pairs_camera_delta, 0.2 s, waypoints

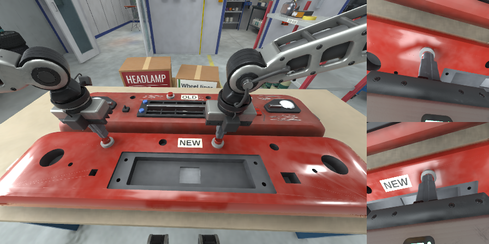R 113 37 394, 1 62 79, 100 2 -3, 0. L -250 35 394, 0 64 77, 100 2 -2, 0. Base. Head 0 45. Camera 348, 0 -71 -71

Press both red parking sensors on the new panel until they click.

R: position x=+0 y=+7 z=+7 rotation rx=+0.1 ry=-0.6 rz=-0.1 grip=+1 | L: position x=+0 y=+8 z=+7 rotation rx=-0.4 ry=-0.3 rz=-0.2 | base forward=+0 left=+0 turn_left=+0.0
